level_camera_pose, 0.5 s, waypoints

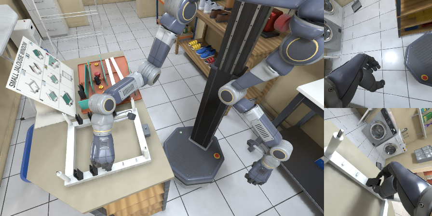R -202 614 238, -27 96 -10, 30 -1 -95, 8, tips 16 31 124, 15 63 125, 6 45 62, -10 43 55, -22 42 51. L 469 841 291, 26 91 33, 56 -42 71, 38, tips 15 -20 124, 21 -73 125, 4 -74 125, -12 -74 122, -28 -76 110. Base. Camera 1547, 1 77 64, 100 -1 0
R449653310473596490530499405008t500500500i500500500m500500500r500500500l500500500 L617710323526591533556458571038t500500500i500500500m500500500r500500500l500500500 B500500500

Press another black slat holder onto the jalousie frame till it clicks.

R450660312474596492530500405000t504537482i508464481 L617710323526591532557459571039i500500501
